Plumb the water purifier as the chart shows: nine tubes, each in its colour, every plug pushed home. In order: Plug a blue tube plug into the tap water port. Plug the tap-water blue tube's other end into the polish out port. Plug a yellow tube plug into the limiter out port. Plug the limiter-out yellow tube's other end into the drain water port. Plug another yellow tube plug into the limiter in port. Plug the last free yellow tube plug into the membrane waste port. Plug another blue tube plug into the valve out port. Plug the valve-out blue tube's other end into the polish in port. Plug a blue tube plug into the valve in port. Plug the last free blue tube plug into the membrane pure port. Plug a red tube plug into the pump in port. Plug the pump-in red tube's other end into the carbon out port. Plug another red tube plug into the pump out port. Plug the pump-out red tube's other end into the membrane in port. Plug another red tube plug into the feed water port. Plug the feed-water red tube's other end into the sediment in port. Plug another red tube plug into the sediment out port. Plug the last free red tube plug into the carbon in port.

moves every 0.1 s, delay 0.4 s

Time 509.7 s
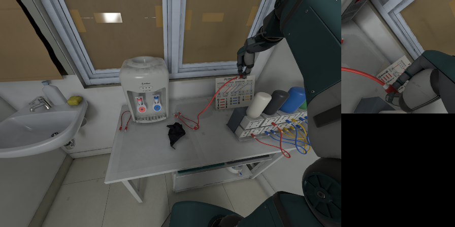C541 R574544362523597500492502600002t516535624i516559626m507545562e550532256

hold
R498499500
R487497503500497500500
R473495506501493500500
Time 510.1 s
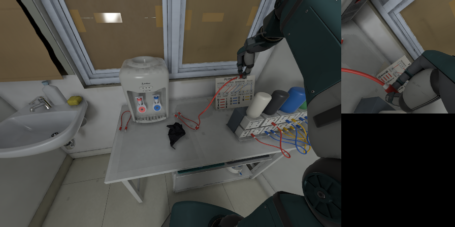C541 R574544362523597500492502600002t516536624i516559626m507545562e550532256

R458493510501490501500
R447492511501488501500t501515495i503485494
R442492512501487501500t501518494i503482493
R440492512501487502500t501521492i504479491
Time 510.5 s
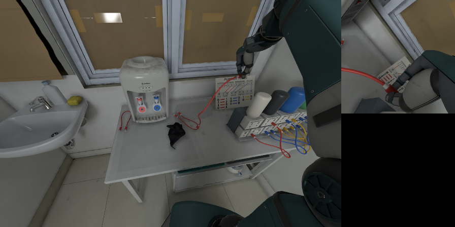C541 R571544362523597501490502599002t516536624i516559626m507545562e550532256

R439493511501489503500t502524490i504476490
R438496509501490504500t502527488i505474488
R437499506501491505500t503529487i504471486
R438502503501493506500
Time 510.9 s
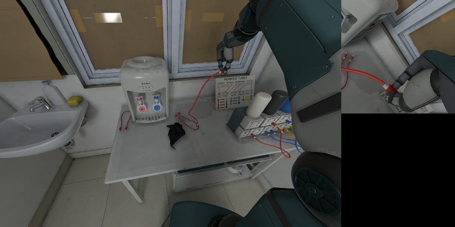C541 R552541367522597506473500596002t516535624i516559625m507545562e549533260

R438505500500495507500t504529486
R438508498499496508500
R438510497498497509500
R440511496498498509500
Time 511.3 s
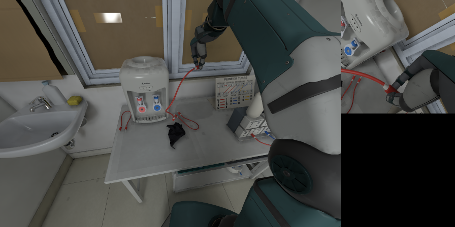C541 R527539371517598510459498591001t515536624i516559625m507546562e546534266

R440511495498499509500
R439513495497499509500
R441517495494501509500
R445523495492504509500
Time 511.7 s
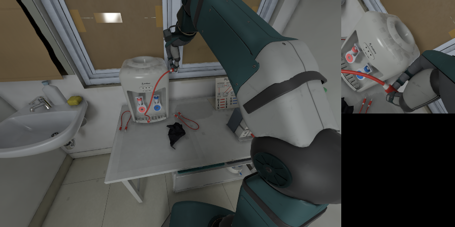C541 R502542371506599509454494589001t516537624i516559625m507546562e542535270

R453534495488508508500
R462544495484512506500
R475552495482515504500
R485556494481517502500
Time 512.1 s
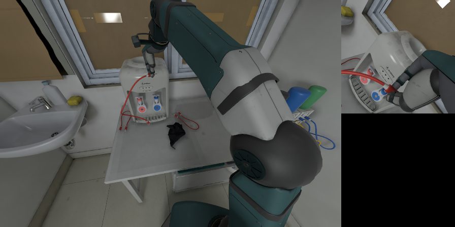C541 R477548370494600504455494589001t516537624i516559625m507546562e536537274

R493556492481519501500
R495557490482520500500t503525489i505473488
R497554487483521499500t502521491i504477490
R500553483483522498500t503524490i505474489
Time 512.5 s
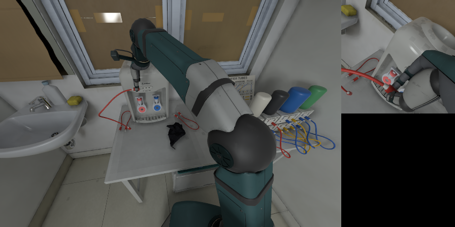C542 R461566367485598484470511595001t516537624i516559625m507546562e529540279

R501553479485522497500t504527488i504471486
R502551475486522497500t504528487i503470485
R503549470488521497500
R504548467490519497500
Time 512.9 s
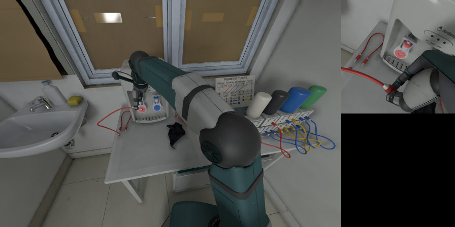C541 R458590362477590464498536593001t516537624i517559626m507546562e526542282

R505546464492518497500
R506544463494516497500
R507541460496514498500
R508539458497513498500
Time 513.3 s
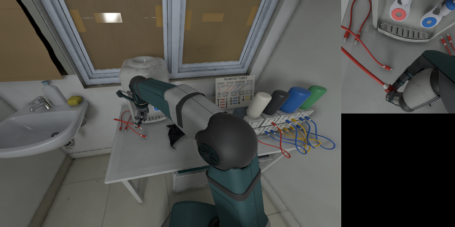C542 R458612351467583455529554579001t516536624i516559626m507546562e525541281

R510536455498511499500
R512534454499508499500
R514530455499506500500
R515526458500505500500
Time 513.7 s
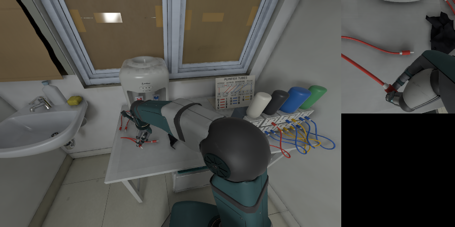C542 R460631335459580457549559564001t516536624i516559626m507546562e526539275

R515523465
R514520473
R512515482t502526489i505473488
R509509489t501521491i504478490
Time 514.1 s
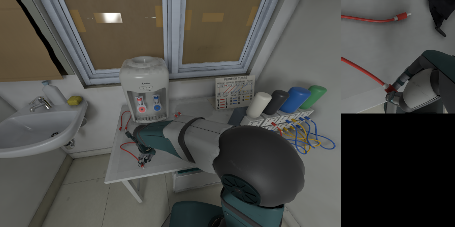C541 R465646316454580461557560556001t516536624i516559626m507546562e529537268

R505504495500500500500t501515495i503484494
Rt500513496i500486495
Rt502513496
R500500500
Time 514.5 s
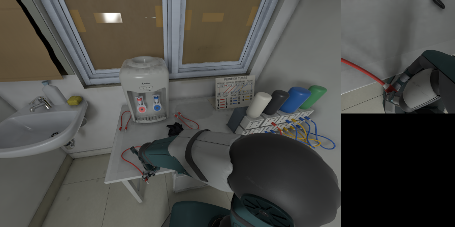C541 R471655303453579462558561554001t516536624i516559626m507546562e532535264

hold
hold
hold
hold
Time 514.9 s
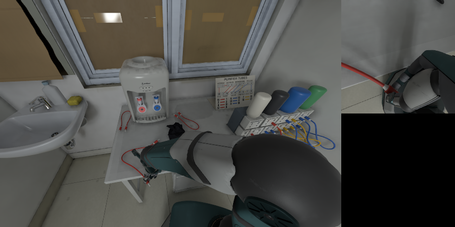C541 R472656302453579462558561554002t515535624i516559626m507546562e532535264

Ri502488495
Rt501507498i501494498
Rt500499500i500501500
Rt500497500i500502500
Rt500496500i500504500
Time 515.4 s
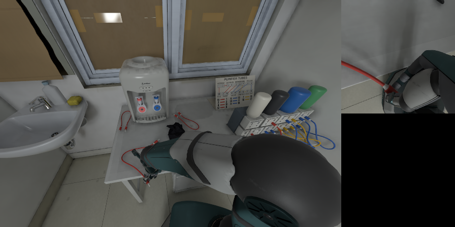C541 R472656302453579462558561554002t516535624i516559626m507546562e532535264

Rt500491500i499508500m500499503
Rt500493500m500500504
Rm500499504
Ri500501500m500499507
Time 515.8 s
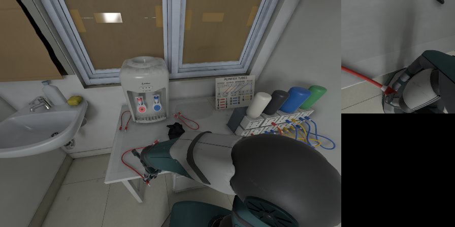C541 R472656302453579462558561554005t516533624i516561625m507546562e532535264

Rm500499504
hold
R502494502500501500500m500500502
R505486505500502500500
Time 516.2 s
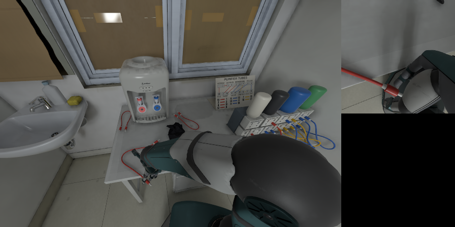C541 R472656302453579462558561554016t516526624i515568626m507545566e532535264

R508477509500498499500m500500502
R508471513500491499500m500500502
R504475513499481498500m500500502
R498485509499471498500m499500502
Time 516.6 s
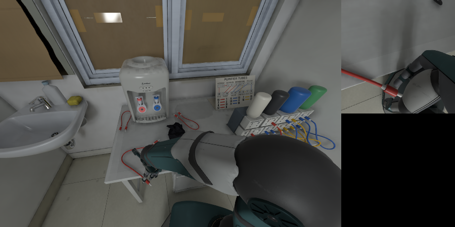C541 R473654303452579463559561553016t516525624i515569626m507544571e533535264

R494493506498466498500
R494495505498465498500m500500501
R494495505498466498500
R494495505498466499500
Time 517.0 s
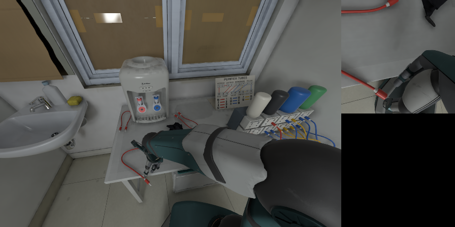C541 R475644307462580454548560564016t516525624i515569626m507543573e537534261

R494495504498465499500
R494495503498465499500
R493496503498465500500
R494498503497465500500
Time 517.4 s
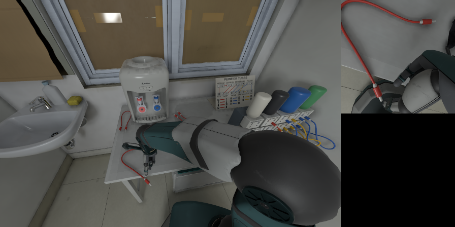C541 R474641309493579439513561578016t516525624i515569626m506543574e533535265

R495500502497465499500
R495502502497466500500
R495504502497466500500
R495505501496465500500
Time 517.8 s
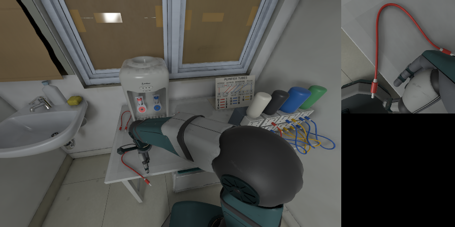C541 R472639311525577442473564572016t516525624i515569626m507543574e528537269

R496505500496465500500
R496505501496466501500
R497505501496466501500
R497505500496466501500
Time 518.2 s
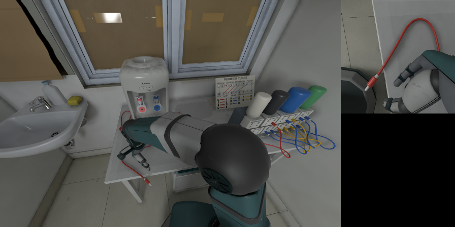C541 R471640312549575456445566550016t516525624i515569626m507543574e523539273

R497505500495466501500
R498504500495466501500
R498504501495469501500
R499503501496476501500
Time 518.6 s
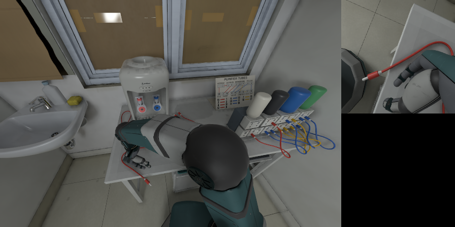C541 R470643313567573486427568507016t516525624i515569626m507543574e518542274

R500502500498485500500
R500501500499494500500
hold
R500500500
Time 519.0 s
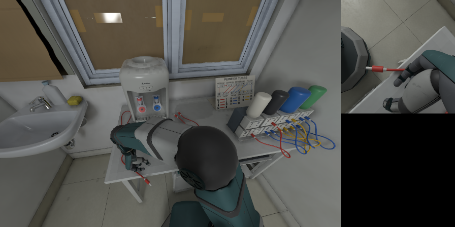C541 R469645314566574513432566468016t516525624i515569626m507543574e515543275

hold
Rt499498500i500502500m500500501
Rt499490502i500512502m499501512
Rt499477502i500524501m498517537
Rt500470500i504530499m497541547
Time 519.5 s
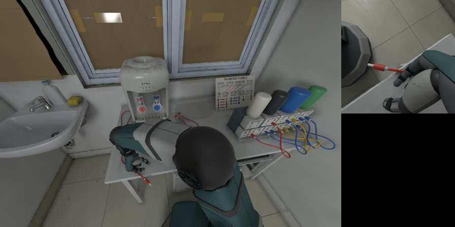C541 R468645315565574518435566461016t516525624i515569626m507543574e514544275

Rt501473496i503522497m498554534
Ri505513497m500543513
Rt500492498m501526502
hold
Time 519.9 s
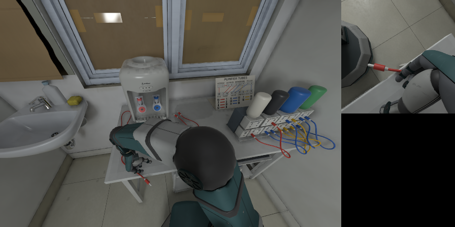C541 R468645315565574518435566461044t515510627i515587627m505550602e514544275

hold
Rm500502500
hold
hold
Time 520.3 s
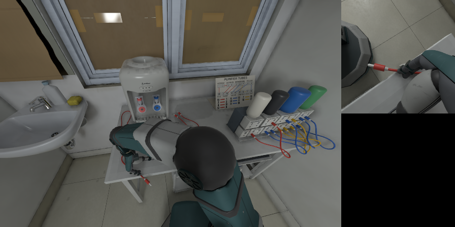C541 R468645315565574518435566461096t515488623i520601626m504603625e515544275

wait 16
R500499498500499500500t500508502i500499500m500495500
R499498495500498500500t500517502i500491500m500488500
R499497491500497501500t500515501
R499496490501497501500t500511500i501493499m500489500
R498496489500497501500t500509499i501493499m500489500
R498498489500496501500t500511500i500490500m500488500
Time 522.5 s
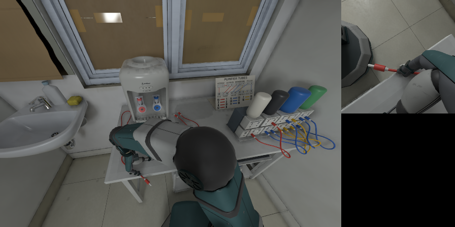C541 R468645314565574518436566461094t515492624i521599626m504603626e515543275

R498500489500496500500t500512500i500489500m500488500
R499502489500497500500t500511500i500489500m500488500
R499504490500497500500t500509500i500489500m500488500
R499505491t500501499i500498499m500498499
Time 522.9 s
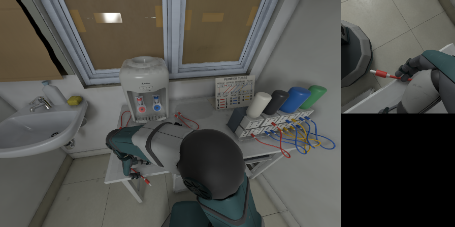C541 R467643310563575522437565458065t515508624i521588626m505588626e516542272

R500506491500498500500t501512497i500491498m500495498
R500508491500498500500t500503500i500496500m500496500
R500508492500498499500
R501510492t500504500i500497500m500499500
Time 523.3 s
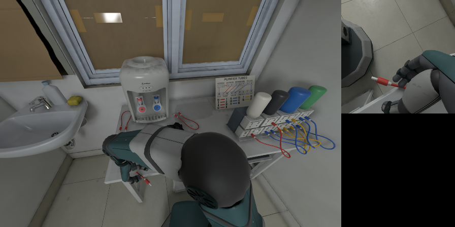C541 R467644305561575525439565455038t515521625i521574626m505573626e516541270

R501512493500499499500t501518495i499488497m500494498
R501514495t500499500i500501500m499500500
R503516501500501500500i500504501
R506517506500502500500m500503501
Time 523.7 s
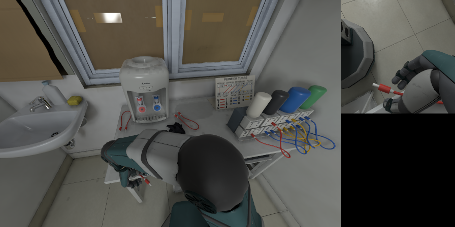C541 R466648301561575526441565453030t515525624i521570625m505569625e515541269

R506514508500503500500
R504510507
R502505504500501500500
R501502502
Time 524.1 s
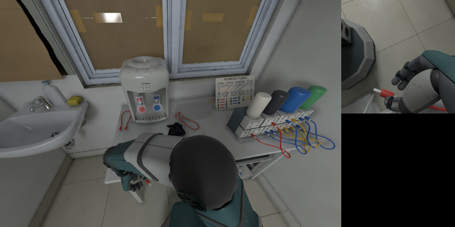C541 R467654300562574526441566453026t515527624i521568625m504569625e513543270

hold
hold
R501502500500499500500
R501503500500497500500t500504500i500495500m500495500
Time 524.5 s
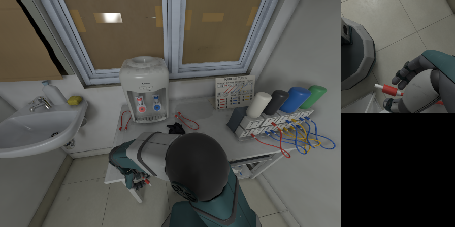C541 R469658302563574524440566455029t515525624i521569625m504569625e511544272

R501503500
Rt500504500i500495500m500495500
Rt500503500i500495500m500495500
Rt500503500i500495500m500495500
Rt500503500i500495500m500495500
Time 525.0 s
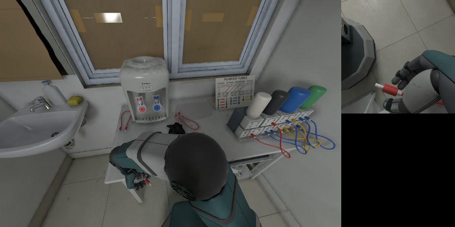C541 R469659303562574525440566453028t515526624i521568625m504568625e511545272

R500499500500500500500t500503500i500495500m500495500
Rt500503500i500495500m500495500
R500500500t500499500i500499500m500495500
Ri500501499m500497500
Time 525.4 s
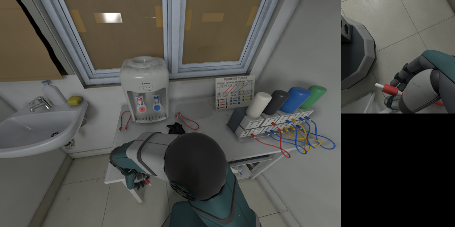C541 R469659303562574526441565453016t515530624i521561625m504561625e511545272

Rt500505499i500496499m500500499
Rt501510498i500494498m500500499
Rt500506499i500496499m500500499
Rt500506499i500496499
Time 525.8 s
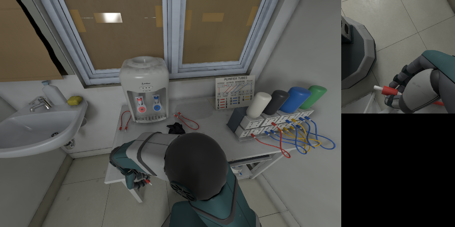C541 R469659303562574526441565453011t515531625i521558626m504556626e511545272

Ri500495499
hold
Rt501506498i499495498m500498499
hold
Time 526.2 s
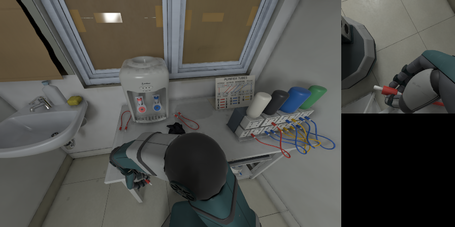C541 R469659303562574526441565453010t515532624i521557625m504556625e511545272

hold
hold
R501487497t501508498i500494498
R501472494500499500500t502513496i500491497m500497499
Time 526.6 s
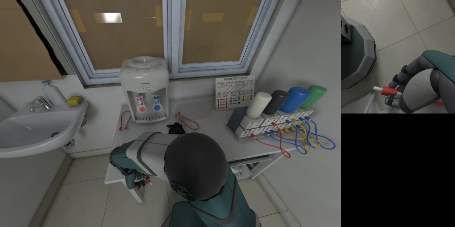C541 R469659303562574526441565453010t515532625i522557626m504556625e511545272

R501457492500500500500t502514496
R500447493500502500500t502515496i499490497m500496499
R499442495501505499500t502515495i498489496m500496498
R498441496501508498500t502516495i498488496m500494498
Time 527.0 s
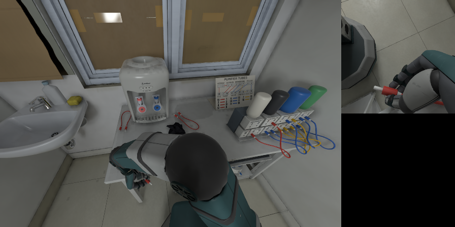C542 R469657302562574526441565453010t515532624i521557625m504556625e512544271

R496441498501511498500
R495441499501512498500
R496441500501512499500
R496442499502512499500
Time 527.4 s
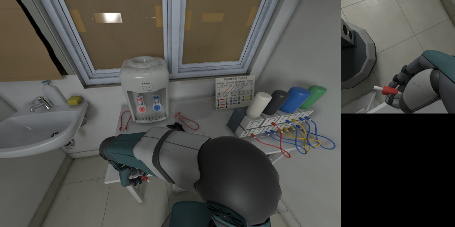C541 R469636299562574525439566455009t515533624i521557626m504556625e522538265

R497441499502511500500
R497441498503510502500
R499441498503510503500
R500441497503509504500
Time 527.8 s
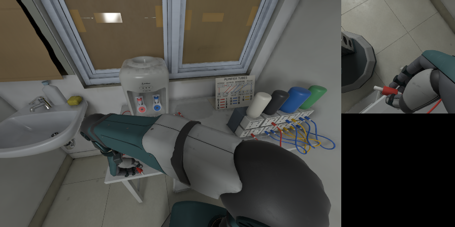C541 R468614299566573517435567465008t514533624i520556626m504555625e528536262

R503441496504509505500
R509445493503511505500
R524461489501515500500
R538482485498519494500
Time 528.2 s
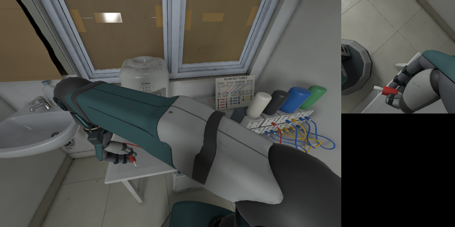C541 R467585298566574508428566480008t514533624i520556626m504555626e531535260

R545505486495521489500
R547522490494522486500
R548531497493524485500
R549532502494527485500
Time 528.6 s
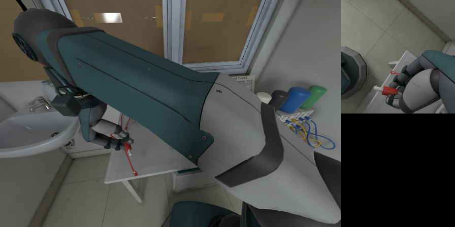C541 R472563294563577500423563496008t514533624i520556626m504555626e535534258

R549531508494530486500
R547530511494532486500
R545527513494534487500
R543524513495534489500
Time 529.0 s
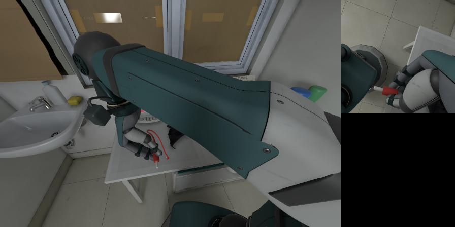C541 R493570289572564472437577514008t514533624i520556626m504555626e546532253

R542520513496534490500
R542515512497535491500
R542511511498535492500
R541508510500535493500
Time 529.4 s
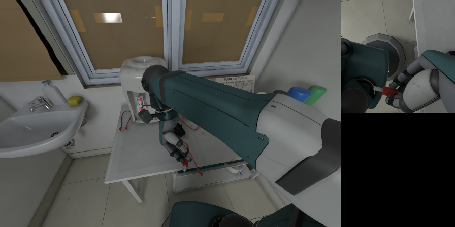C541 R514581293560546434464589529008t514533624i520556626m504555626e550532250

R542504510501535493500
R542500510502535493500
R543498509502535493500
R543498509503535492500
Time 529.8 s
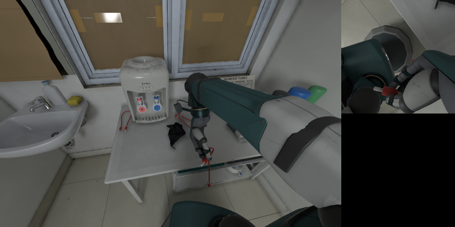C541 R532587297522536409493593535008t514533624i520556626m504555626e549532250

R544497509504535492500
R545496509504534491500
R546496508505534490500
R548496508507534489500
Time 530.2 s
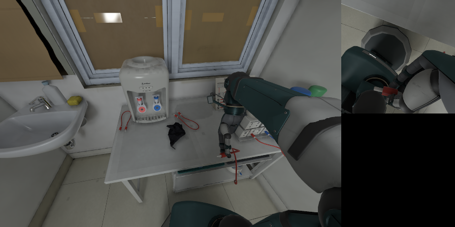C541 R551588301476537410521592533008t514533624i520556626m504555626e549532249

R549495508508532487500
R550496509510532486500
R552499509511529485500
R553502510512526484500
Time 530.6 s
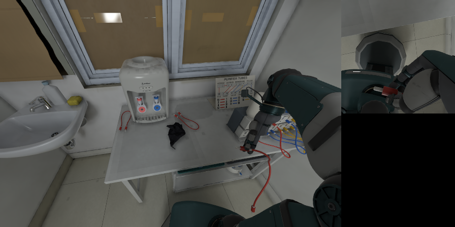C542 R570586305440547436546586520008t514533624i520556626m504555626e549532251

R553506511514523483500
R552509512515519483500
R553513512515515483500
R553517513514513484500
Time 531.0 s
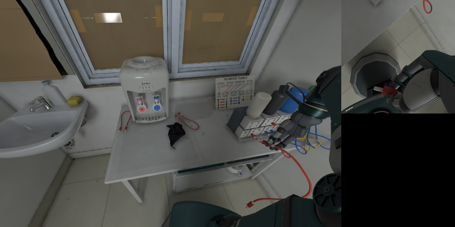C541 R593586309429566476568574504008t514533624i520556626m504555626e550532251

R552522515513512485500
R551526517512510487500
R548530520510509489500
R545533521509508491500
